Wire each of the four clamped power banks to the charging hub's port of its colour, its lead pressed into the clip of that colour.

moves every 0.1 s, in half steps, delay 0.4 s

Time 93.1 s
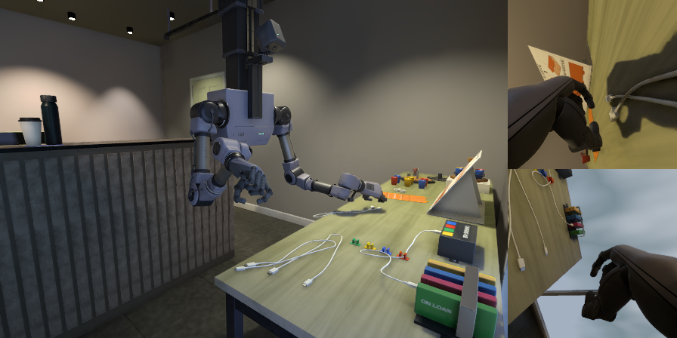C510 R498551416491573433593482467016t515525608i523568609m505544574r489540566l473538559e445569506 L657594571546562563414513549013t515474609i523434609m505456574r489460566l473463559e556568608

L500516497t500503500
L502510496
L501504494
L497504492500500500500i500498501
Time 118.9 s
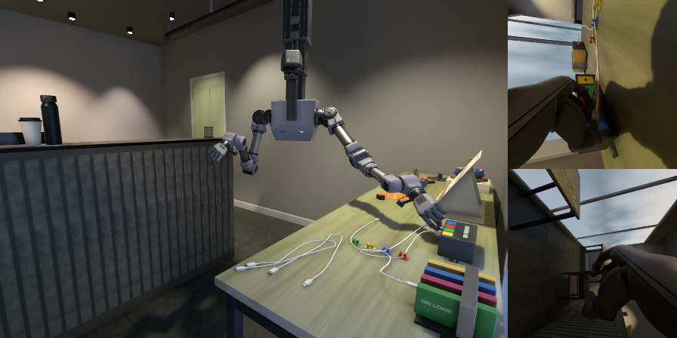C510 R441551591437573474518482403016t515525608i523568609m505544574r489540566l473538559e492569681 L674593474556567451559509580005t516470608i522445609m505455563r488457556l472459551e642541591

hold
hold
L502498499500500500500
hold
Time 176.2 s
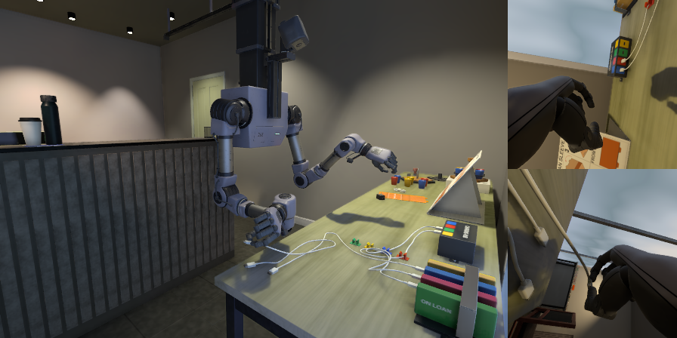C510 R497579416417533456539477411002t515534608i522556610m505545563r488543555l472540551e470571514 L656551536568573508470518594015t515474608i523433609m505456574r489460566l473462560e567569591

R552498466503452500500t504518490i499484489
R552498466503452498500
R552498466503452498500
R551498464502452499500
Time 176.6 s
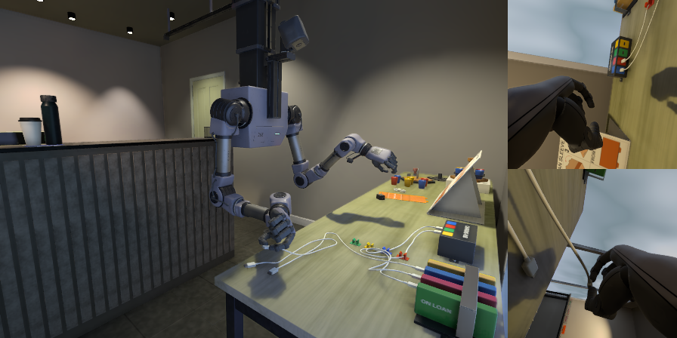C510 R510579408437534430567479429002t515534608i522556610m505545563r488543555l472540551e466571513 L656551536568573508470518594015t515474608i523433609m505456574r489460566l473462560e567569591

R552498463503452500500
R555498466503452500500
R558500474503452498500
R557502484503456498500
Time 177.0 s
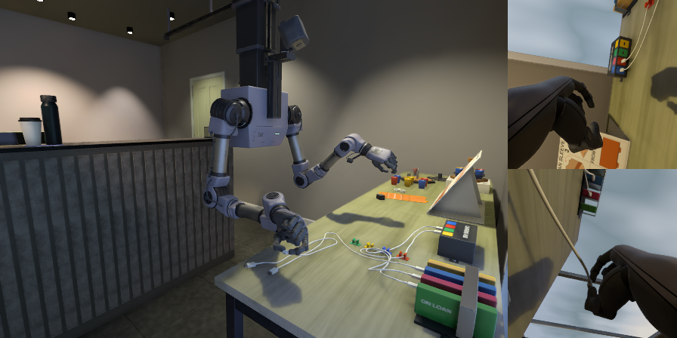C510 R522579400464535414587480455001t515534608i522556610m505545563r488543555l472540551e461571507 L656551536568573508470518594015t515474608i523433609m505456574r489460566l473462560e567569591

R552502490503462500500
R553504495503462500500
R555506495503462500500
R559506493503460500500
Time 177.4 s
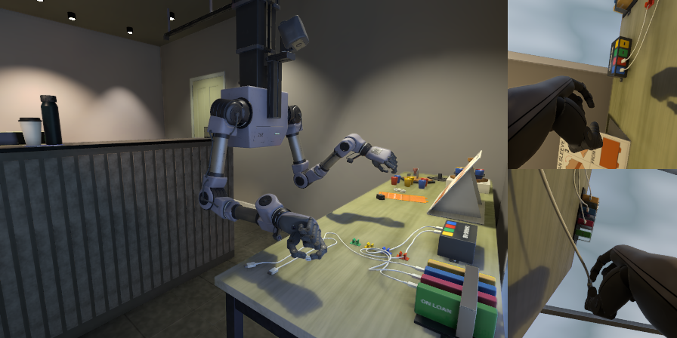C510 R536579393496537407597481488001t515534608i522556610m505545563r488543555l472540551e458570498 L656551536568573508470518594015t515474608i523433609m505456574r489460566l473462560e567569591

R564506494503456500500
R569504493503454500500
R567504492504454499500
R569506490506452501500
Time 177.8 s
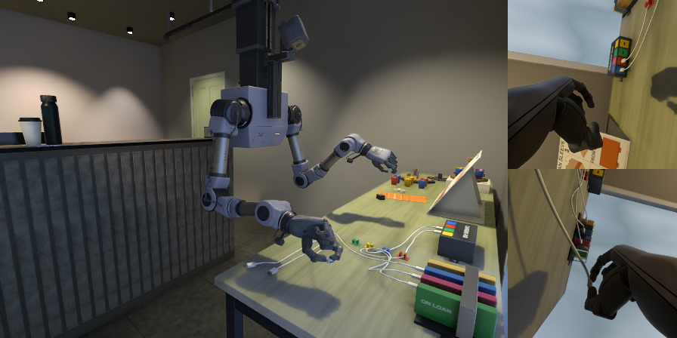C510 R548580392521538410597481515001t515534608i522556610m505545563r488543555l472540551e462570493 L656551536568573508470518594015t515474608i523433609m505456574r489460566l473462560e567569591

R566506490504452502500
R560504492503456500500
R547502494504468499500
R529502496503478500500
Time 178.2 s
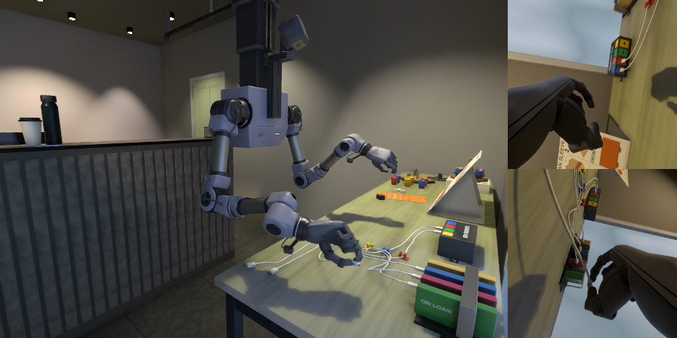C510 R564581391549539422587480545001t515534608i522556610m505545563r488543555l472540551e464567478 L656551536568573508470518594015t515474608i523433609m505456574r489460566l473462560e567569591

Rt503515492i499486491
R503502500t502511495i499490494
R500502500t502508496i500493496
hold
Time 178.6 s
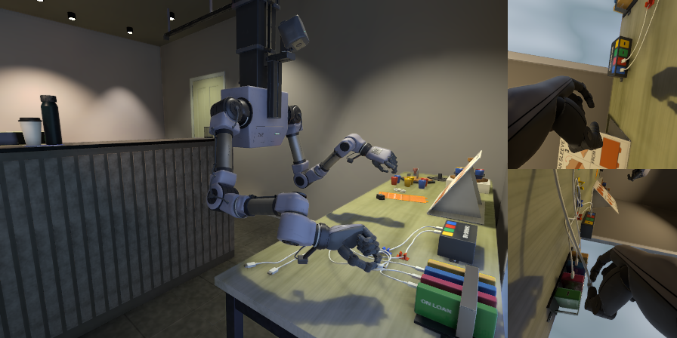C510 R577581390568540439572479567001t515534608i522556610m505545563r488543555l472540551e473561463 L656551535568573508470518594015t515474608i523433609m505456574r489460566l473462560e567569591

R502502499503500500500
R504506495506500505500
R510514490510498510500
R521524481515498518500
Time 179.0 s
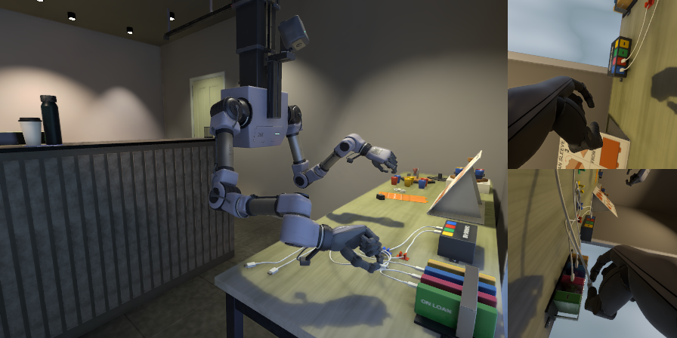C510 R578581390570541441570480569002t515534608i522556610m505545563r488543555l472540551e475559461 L656551536568573508470518594015t515474608i523433609m505456574r489460566l473462560e567569591

R526532474520500525500
R529532472519500523500t502509496i499492495
R529530475514500517500t502511495i499490494
R525524480509500509500t502513494i499489493
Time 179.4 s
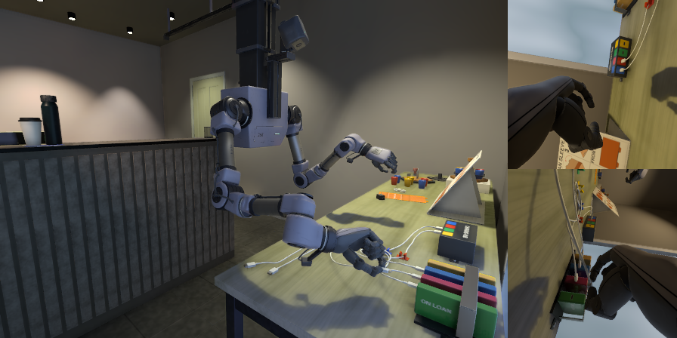C510 R579584389568548444570480568002t515534608i522556610m505545563r488543555l472540551e478559460 L656551536568573508470518594015t515474608i523433609m505456574r489460566l473462560e567569591

R518516485t503515493i499487492
R512508489501500502500t503513494i499488493
R507502493t502508496i499493496
hold
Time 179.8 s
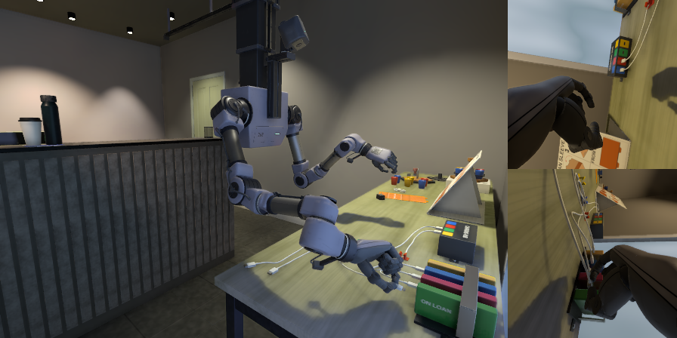C510 R585591383560563451573482566002t515534608i522556610m505545563r488543555l472540551e492552454 L656551536568573508470518594015t515474608i523433609m505456574r489460566l473462560e567569591

hold
hold
R502500499
R505500497
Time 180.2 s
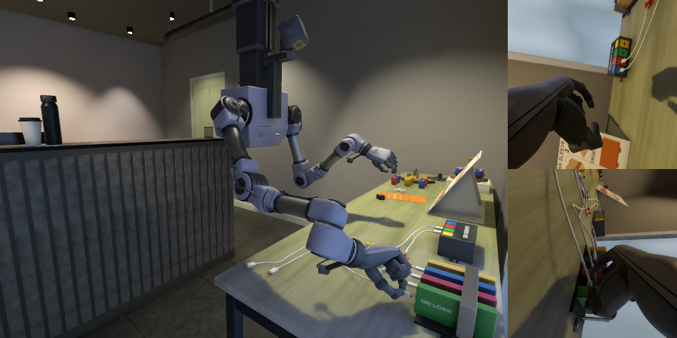C510 R588593381560564452573482566002t515534608i522556610m505545563r488543555l472540551e498548451 L656551536568573508470518594015t515474608i523433609m505456574r489460566l473462560e567569591

R505500497501502502500
R503500498
R503500498
R503500498
R505498497
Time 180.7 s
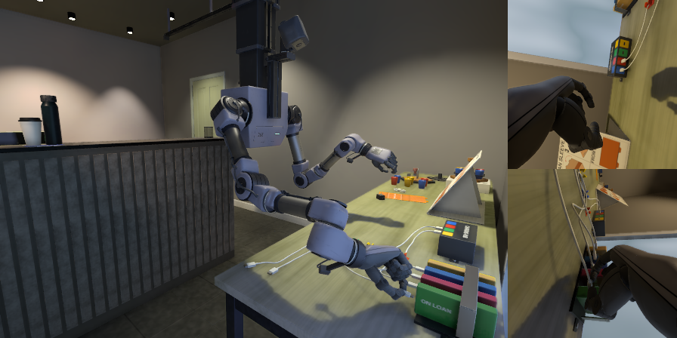C510 R588593381560564452573482566002t515534608i522556610m505545563r488543555l472540551e498547451 L656551536568573508470518594015t515474608i523433609m505456574r489460566l473462560e567569591

hold
R504500495t502509496i499492495
R504500495t502511495i499490494
Rt502513494i499489493
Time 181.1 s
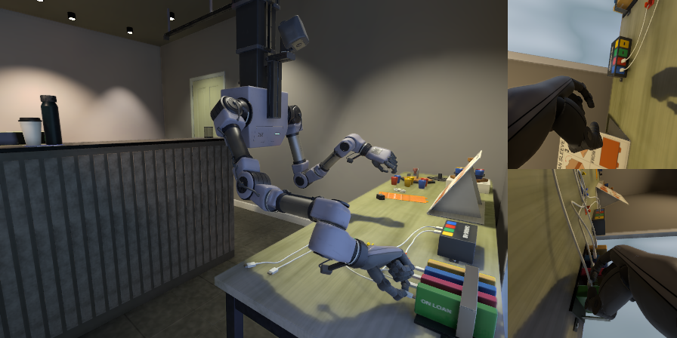C510 R589593380559565452573482565002t515534608i522556610m505545563r488543555l472540551e500546451 L656551536568573508470518594015t515474608i523433609m505456574r489460566l473462560e567569591

Rt502515493i499487492
Rt503516492i499486491
Rt503518491i499484490
R505498497t504519490i499483489
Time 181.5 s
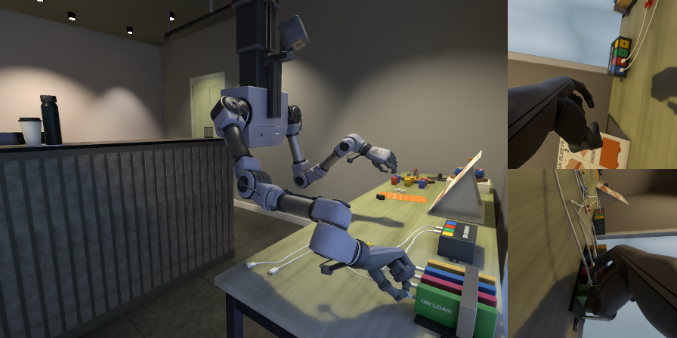C510 R589593380559565452573482565002t515534608i522556609m505545563r488543555l472540551e500546450 L656551536568573508470518594015t515474608i523433609m505456574r489460566l473462560e567569591

Rt504520489i499482488
hold
hold
R504498495
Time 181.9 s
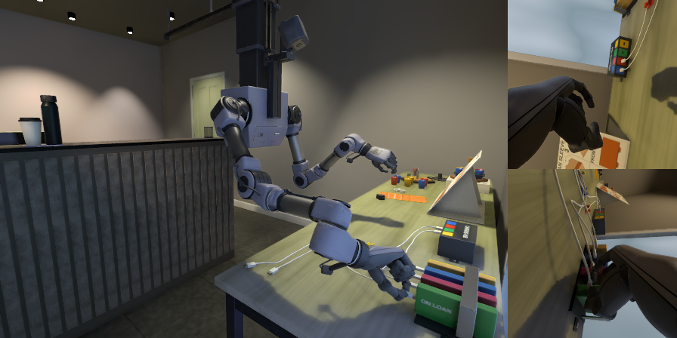C510 R589593380559565452573482565002t515534608i522556609m505545563r488543555l472540551e500546450 L656551536568573508470518594015t515474608i523433609m505456574r489460566l473462560e567569591

R505498494
hold
R509496491
R512494489
R515494487
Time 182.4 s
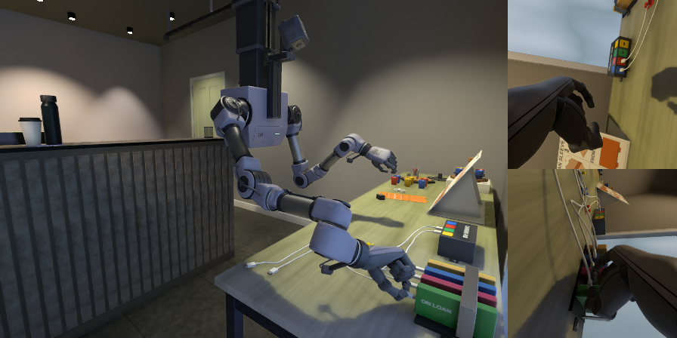C510 R589593380559565452573482565002t515534608i522556609m505545563r488543555l472540551e500546450 L656551536568573508470518594015t515474608i523433609m505456574r489460566l473462560e567569591

R517494486
R515496487
R512500489
hold
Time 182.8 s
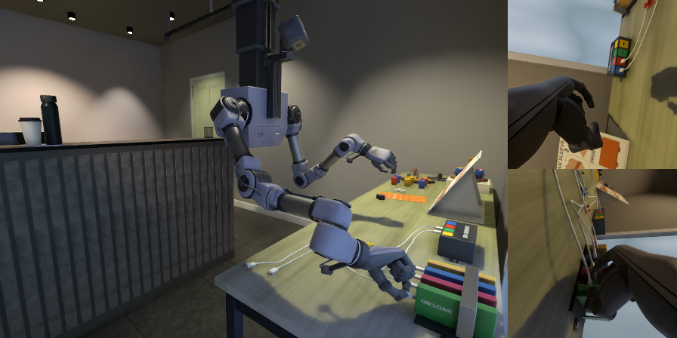C510 R589593380559565452573482565002t515534608i522556609m505545563r488543555l472540551e501545450 L655551536568573508470518594015t515474608i523433609m505456574r489460566l473462560e567569591

hold
Rt502513494i499488493
R502500499t503515493i499486491
Rt500499503i500501503m500499512r500497511l501497509
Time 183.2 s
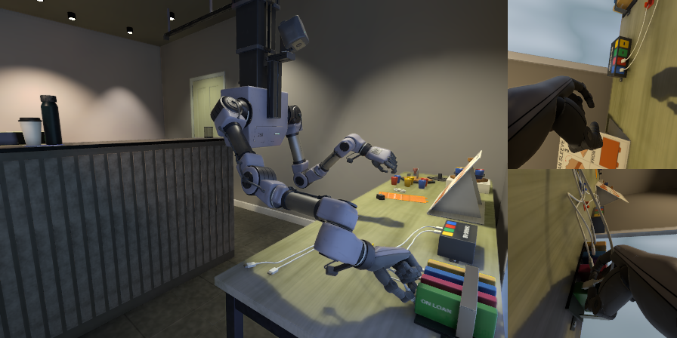C510 R591593378559565452573482565000t515535607i522555609m505545563r488543555l472540551e504541448 L656551536568573508470518594015t515474608i523433609m505456574r489460566l473462560e567569591

Rt500501503i500501503
Rt500502502
Ri500500501
R503498498t501506497i499493496m500500499r500500499l500501499
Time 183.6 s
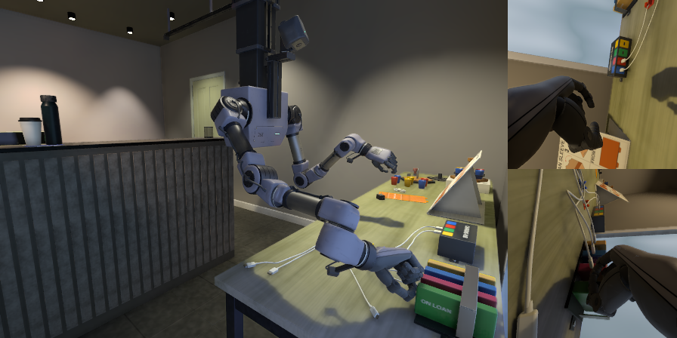C510 R592593377559565452573482565000t515541606i521549607m505545563r488543555l472540551e505541447 L656551536568573508470518594015t515474608i523433609m505456574r489460566l473462560e567569591

Rt502513492i499486490m500500497r500500497l500500497
Rt504518488i499483486
Rt503517489m500500497r500500497l500500498
Rt503513491i499488490m500500497r500500497l500500498
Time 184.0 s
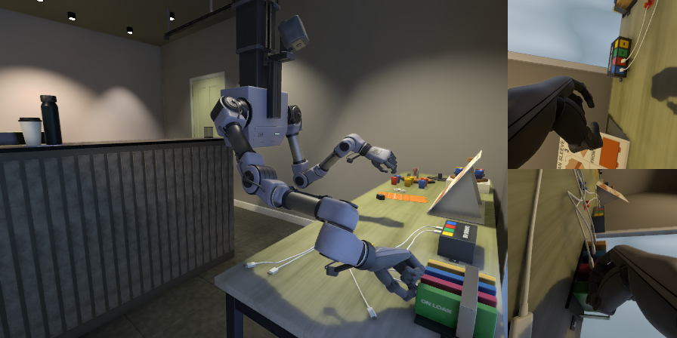C510 R591593378559565452573482565000t515541608i521550609m505544574r489540566l473537559e505541448 L656551536568573508470518594015t515474608i523433609m505456574r489460566l473462560e567569591

Rt502507495i499493494m500500497l500500498
Rt501502498i500498498m500500497r500500497l500500498
Rt500497501i500502501m500500497r500501497l500500498
Rm500500497l500501498
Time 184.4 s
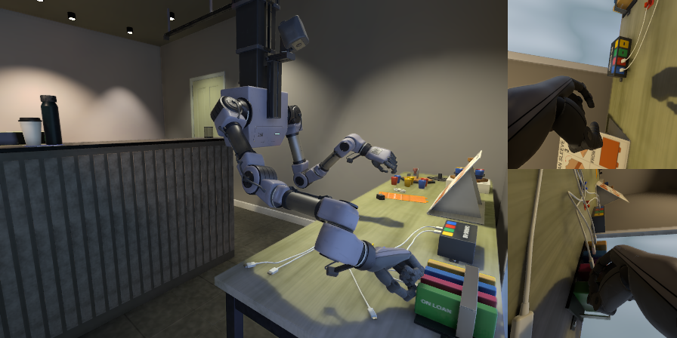C510 R592593378559565452573482565000t515542607i521549608m505544571r489540563l473537557e504541448 L656551536568573508470518594015t515474608i523433609m505456574r489460566l473462560e567569591

Ri500502501r500501499
Rt500498500l500501500
R497498500t501502499i500497498m500500502r500500502l500501501
R491496504t501505497i500494495
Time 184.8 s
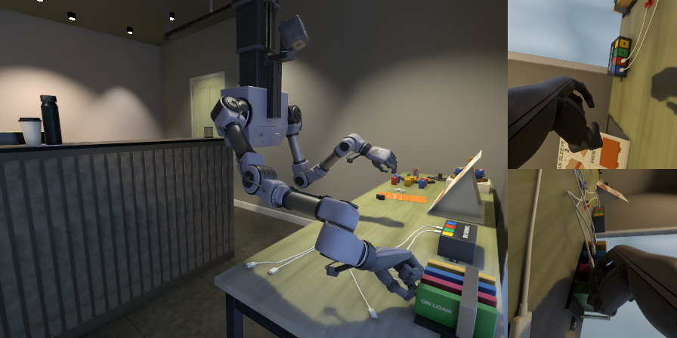C510 R592593378559565452573482565000t514541606i521549608m505544567r489540559l473537554e505541448 L656551536568573508470518594015t515474608i523433609m505456574r489460566l473462560e567569591

R481496511t500502499i500499498m500500503r500500503l500500502
R474496516t500497501i501505501m500500505r500499505l500499504
R466492514500504500500t500490502i501512502m500500506r500499505l500499505
R461490510499510498500t499487503i501514502m500500505r500499504l500499504
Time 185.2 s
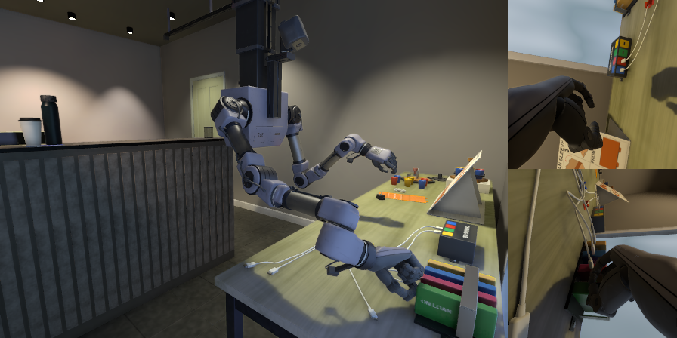C510 R592592378559565452573482565000t515540606i521551608m505544566r488541559l473539553e504542448 L656551536568573508470518594015t515474608i523433609m505456574r489460566l473462560e567569591

R462494505499522498500t500487501i501513501r500500502
R464498498499534498500
R471502494498542497500t501497500
R476502490495546496500i500501500
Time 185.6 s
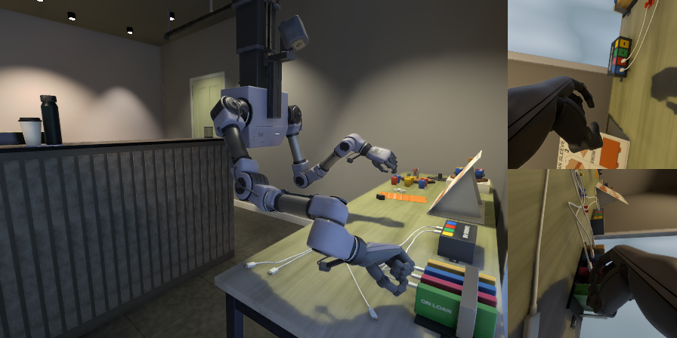C510 R586591380558565451574482564000t515537607i522555608m505544571r489540564l473538557e496549452 L656551536568573508470518594015t515474608i523433609m505456574r489460566l473462560e567569591

R476504490495548496500i500499500
R476504490496548498500t500501500
R476504487496550498500
R478504486495550496500i500499500
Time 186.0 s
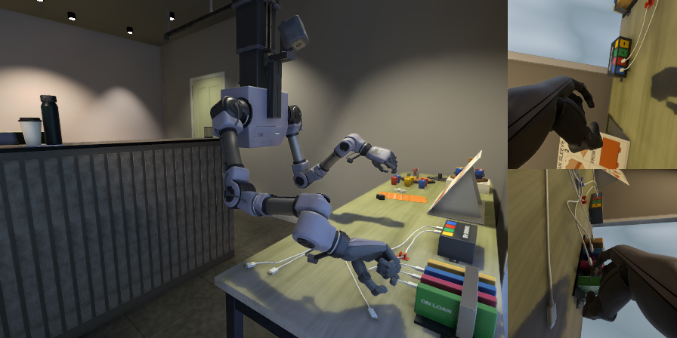C510 R578590380546564439587482546016t515525608i523568609m505544574r489540566l473538559e487558460 L656551536568573508470518594015t515474608i523433609m505456574r489460566l473462560e567569591

R479504488493548497500
R481504491494542499500
R487502492497530500500
R494500495497518500500
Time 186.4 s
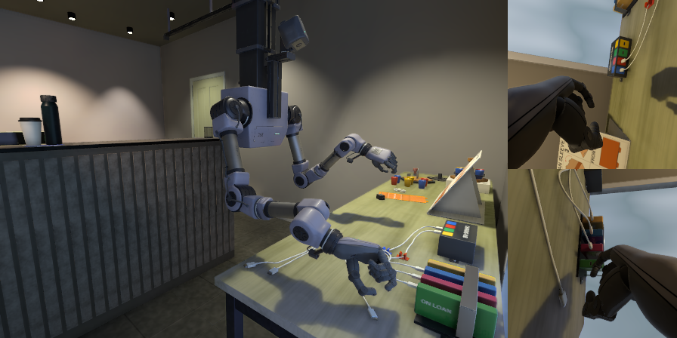C510 R572591376523562425597480514014t515526608i523567609m505544574r489540566l473538559e489563472 L656551536568573508470518594015t515474608i523433609m505456574r489460566l473462560e567569591

R495500496497510500500
hold
hold
hold
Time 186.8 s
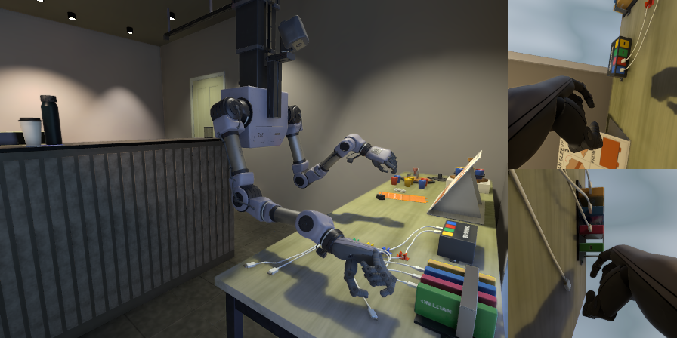C510 R567591374501559420596478485014t515526608i523566609m505544574r489540566l473538559e493565478 L656551536568573508470518594015t515474608i523433609m505456574r489460566l473462560e567569591

R500508500503500500500
R500516503
R500524503503500500500
R500532503504498499500
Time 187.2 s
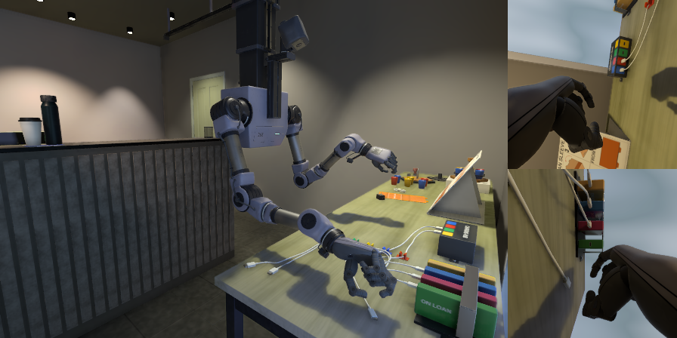C510 R566591374497558419596478481014t515526608i523566609m505544574r489540566l473538559e494565478 L656551536568573508470518594015t515474608i523433609m505456574r489460566l473462560e567569591

R500534503504498499500
R500530503
R500522500
R500516500
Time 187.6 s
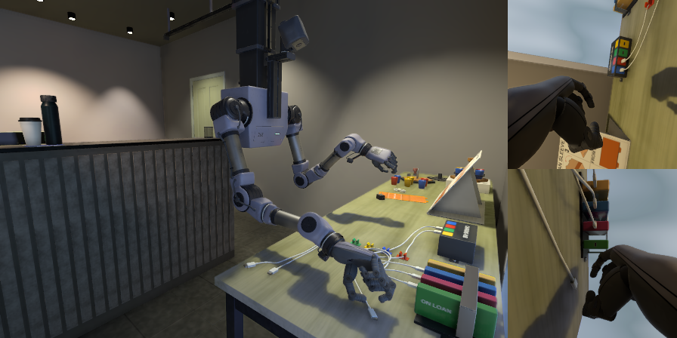C510 R566595374497560420596479481014t515526608i523566609m505544574r489540566l473538559e494565478 L656551536568573508470518594015t515474608i523433609m505456574r489460566l473462560e567569591

R500510500
R500506500
Rt501500500
hold
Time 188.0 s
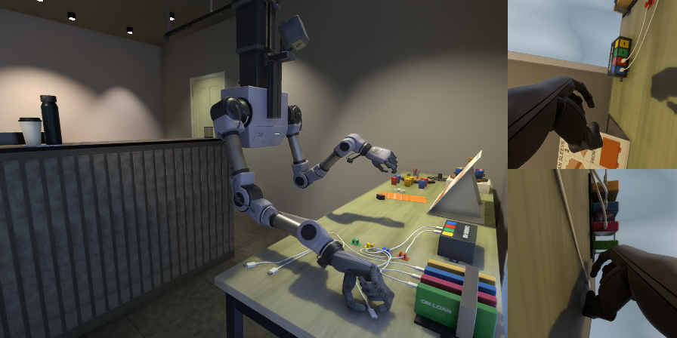C510 R566601374498561421596479481014t515526608i523566609m505544574r489540566l473538559e494564478 L656551536568573508470518594015t515474608i523433609m505456574r489460566l473462560e567569591

hold
Rt501502500i500497500
Rt501504500i500495500
hold
Rt501504501i500495500
Ri500495500
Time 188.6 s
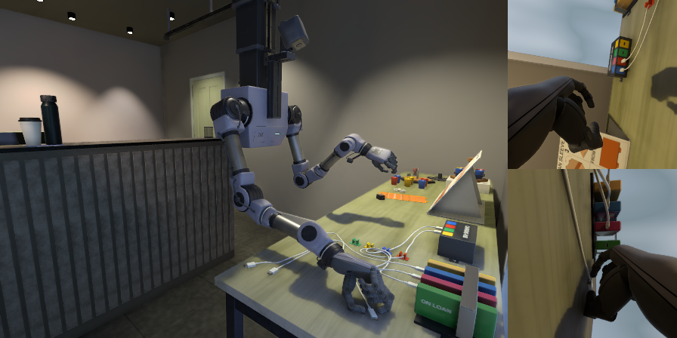C510 R566602374498561421596479481013t514527608i523566609m505544574r489540566l473538559e494564478 L656551536568573508470518594015t515474608i523433609m505456574r489460566l473462560e567569591

Ri500495500
Rt501503500i500495500
Rt501504500i500495500
Rt501500500i500499500
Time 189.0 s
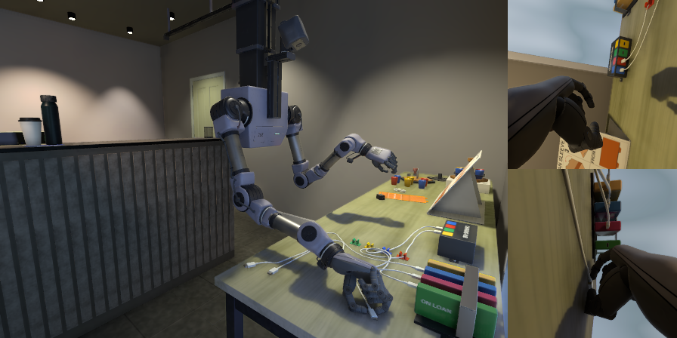C510 R566602374498561421596479481007t515530608i522560609m505544574r489540566l473538559e494564478 L656551536568573508470518594015t515474608i523433609m505456574r489460566l473462560e567569591

Rt501506496i499494496m500500499r500500499l500500499
Rt502513493i499488492m500500497r500500497l500500497
Rt503518491i499484489
R498502501t503516492m500500497r500500497
R498506501t503518491i499483489m500500497r500500497l500500498
Rm500500497l500500498
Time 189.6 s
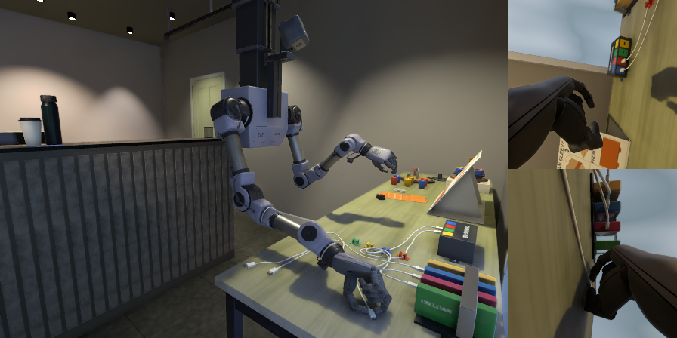C510 R566602374498561421596478481003t515532609i522556610m505544574r489540566l473538559e494564478 L656551536568573508470518594015t515474608i523433609m505456574r489460566l473462560e567569591

Rm500500497r500500497l500500498
Rm500500497r500501497l500500498
hold
Rm500500497r500501497l500501498
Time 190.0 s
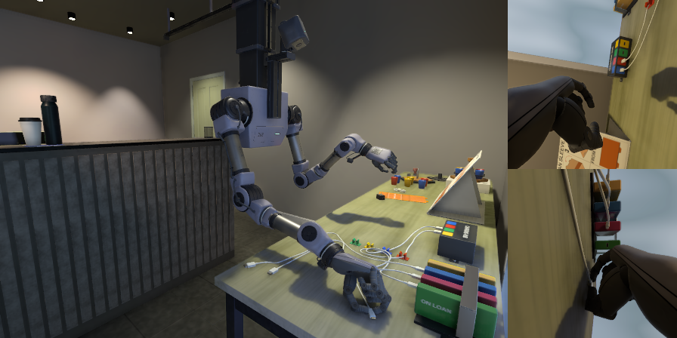C510 R566602374498561421596478481001t515533608i522556609m505544570r489540562l473538556e494564477 L656551535568573508470518594015t515474608i523433609m505456574r489460566l473462560e567569591

hold
hold
R498502501m500501498r500501499l500501499
R498496501498500501500
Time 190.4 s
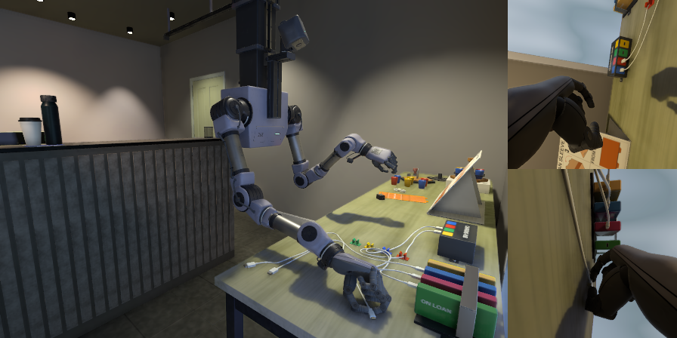C510 R566602374498561421596478481001t515533608i522556609m505544566r488541558l473538554e494564477 L656551535568573508470518594015t515474608i523433609m505456574r489460566l473462560e567569591

R498480501491500501500
R498460501484500502500t503516492i499485490r500501500l500501499
R501448502478500501500t502511495i499489493m500500499r500501499
R501444502477500502500t502508497i499492496l500501499
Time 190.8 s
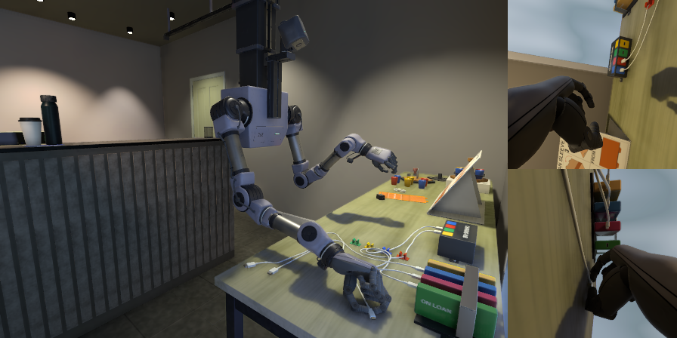C510 R566602374498561421596478481001t515534608i522556609m505544564r488542556l473539552e494564478 L656551535568573508470518594015t515474608i523433609m505456574r489460566l473462560e567569591

R501456502481500501500t502509496i499491495
R500470500487500499500t502508496i499492495
R500486500493500500500t502508497
Rr500500501
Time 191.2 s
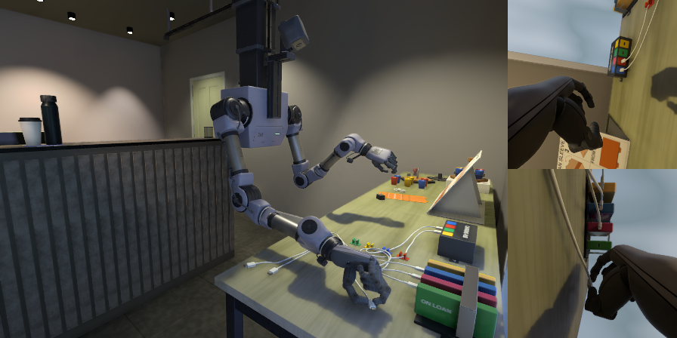C510 R566595375497553415596478483002t514533608i522555609m505545563r488543556l472540551e492565479 L656551536568573508470518594015t515474608i523433609m505456574r489460566l473462560e567569591

hold
hold
R500498500503494500500
R502498503503488500500
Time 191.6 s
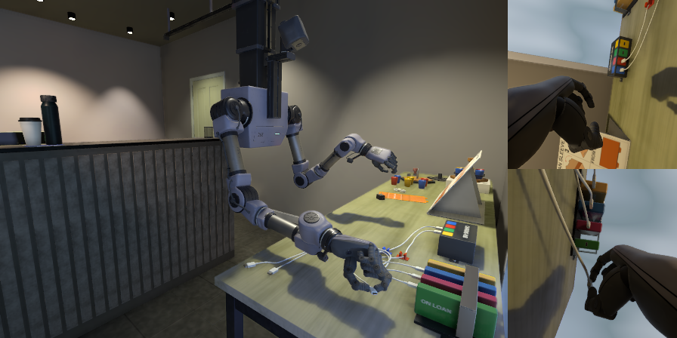C510 R566588375497544410596477485002t515533608i522555610m505545562r488543555l472540551e490566479 L656551536568573508470518594015t515474608i523433609m505456574r489460566l473462560e567569591

R505500507501484502500t502509496i499491494m500500501
R506502508502482503500t502508497i500492495
R506502508504480502500
R509502509505478504500t502509496i499491495
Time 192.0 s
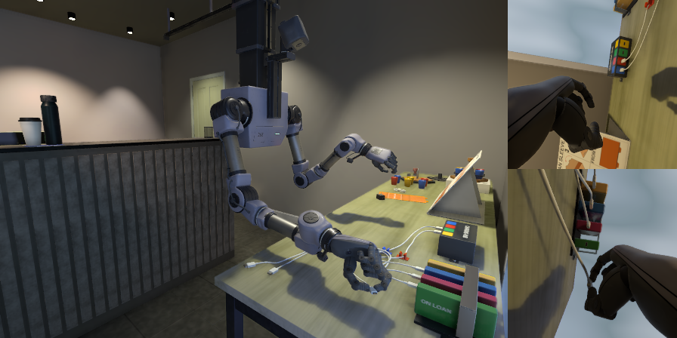C510 R566587375498545411596477487002t515533608i522555610m505545562r488543556l472540551e490566479 L656551536568573508470518594015t515474608i523433609m505456574r489460566l473462560e567569591

R510502510505472504500t502508496i500492495
R512502514508464504500t502511495i499489493
R516500516508458504500t502513494i499488492
R516498516508456504500t503515493i499486491
